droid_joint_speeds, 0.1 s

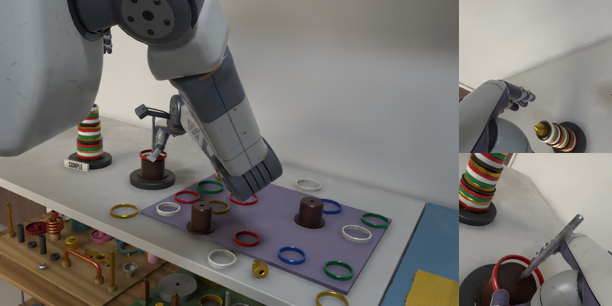R joints 33 19 -40 81 33 -46 8, 647 -58 76, 17 20 -97, 87 44 24, 82, tips 53 9 103, 21 81 126, 4 132 119, -15 127 112, -33 115 95. L joints 83 31 -72 94 53 -86 58, 640 110 338, 0 0 -100, -100 0 0, 96, tips 15 12 123, 21 -106 124, 4 -106 125, -13 -107 122, -28 -104 102. Torso joints 802. Base. Camera -427 -375 468, 94 11 -32, 14 -99 7

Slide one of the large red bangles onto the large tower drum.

[-0.07, -0.06, -0.05, -0.29, 0.02, 0.29, -0.13, 0.30, 0.000, 0.000, 0.000, 0.000, 0.000, 0.000, 0.000, 0.000, 0.000, 0.000, 0.000, 0.000, 0.000, 0.000, 0.000, 0.00, 0.00, 0.00, 0.00, 0.00, 0.00, 0.00, 0.00, 0.000, 0.000, 0.000, 0.000, 0.000, 0.000, 0.000, 0.000, 0.000, 0.000, 0.000, 0.000, 0.000, 0.000, 0.000, 0.000, 0.000, 0.000, 0.00]
